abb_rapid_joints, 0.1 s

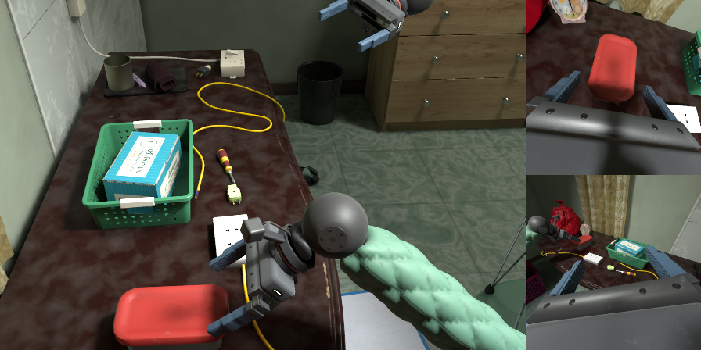R joints 36 70 -42 142 17 -35 -135, 650 -210 1047, 83 54 -15, 56 -79 25, 110. L joints 28 26 -16 105 -164 75 22, 908 301 852, 78 0 -63, 0 -100 0, 110. Torso joints 607. Camera 867 799 1454, -4 -79 -61, -100 5 0
T_ROB_R: MoveAbsJ [35.8,70.3,-41.7,141.7,17.0,-35.2,-135.3], vmax, fine, tool0;
T_ROB_R: g_MoveTo 110.0;
T_ROB_L: MoveAbsJ [28.4,25.6,-16.2,105.0,-163.7,75.0,21.7], vmax, fine, tool0;
T_ROB_L: g_MoveTo 110.0;
Set_torso [606.9];

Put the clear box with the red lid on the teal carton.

T_ROB_L: MoveAbsJ [28.6,25.5,-16.4,104.6,-163.7,74.7,21.6], vmax, fine, tool0;
